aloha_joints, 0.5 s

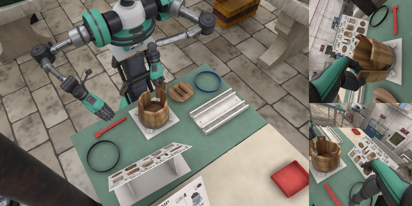R joints -46 73 56 119 98 -67 -9, 371 -370 299, -7 15 -99, 91 42 0, 96, tips 15 -12 123, 21 106 124, 4 106 125, -13 107 122, -28 104 102. L joints 85 29 -102 134 36 -86 62, 327 -5 208, 22 30 -93, -75 66 4, 9, tips 15 -35 125, 23 -60 125, 7 -58 125, -10 -43 56, -22 -42 51. Torso joints 406. Base. Camera 1041 -443 1287, -48 26 -84, 53 85 -3
[1.484, 0.500, -1.788, 2.335, 0.625, -1.495, 1.077, 0.10, 0.015, -0.035, 0.125, 0.023, -0.060, 0.125, 0.007, -0.058, 0.125, -0.010, -0.043, 0.056, -0.022, -0.042, 0.051, -0.810, 1.266, 0.970, 2.071, 1.717, -1.167, -0.161, 1.00, 0.015, -0.012, 0.123, 0.021, 0.106, 0.124, 0.004, 0.106, 0.125, -0.013, 0.107, 0.122, -0.028, 0.104, 0.102, 0.406, 0.000, 0.000, 0.000]

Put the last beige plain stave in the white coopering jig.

[1.464, 0.413, -1.804, 2.280, 0.603, -1.484, 1.086, 0.00, 0.015, -0.048, 0.120, 0.023, -0.055, 0.123, 0.006, -0.049, 0.122, -0.011, -0.043, 0.056, -0.022, -0.041, 0.051, -0.811, 1.265, 0.967, 2.070, 1.717, -1.164, -0.163, 1.00, 0.015, -0.012, 0.123, 0.021, 0.106, 0.124, 0.004, 0.106, 0.125, -0.013, 0.107, 0.122, -0.028, 0.104, 0.102, 0.407, 0.000, 0.000, 0.000]
